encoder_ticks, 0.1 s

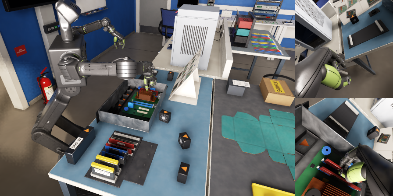R joints 102 33 -116 98 97 -40 1, 490 -68 49, -6 -12 -99, 49 86 -13, 0, tips 15 40 124, 23 54 125, 7 55 124, -11 43 56, -22 42 51. L joints 118 104 -96 125 92 -74 8, 350 401 193, 0 0 -100, -96 26 0, 15, tips 15 -26 124, 15 -68 125, 6 -43 74, -10 -40 66, -21 -39 59. Torso joints 413. Base. Camera 225 -1188 745, 19 81 -56, 98 -21 3
3206,2420,724,3160,3148,1597,2065,0,15,40,124,23,54,125,7,55,124,-11,43,56,-22,42,51,3387,3226,955,3476,3094,1206,2140,15,15,-26,124,15,-68,125,6,-43,74,-10,-40,66,-21,-39,59,413,0,0,2048

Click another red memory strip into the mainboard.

3209,2420,725,3161,3150,1594,2064,0,16,46,122,23,52,124,6,53,123,-11,43,56,-22,42,51,3387,3227,955,3476,3093,1206,2140,14,15,-25,125,15,-67,125,6,-43,73,-10,-40,66,-21,-39,58,413,0,0,2048
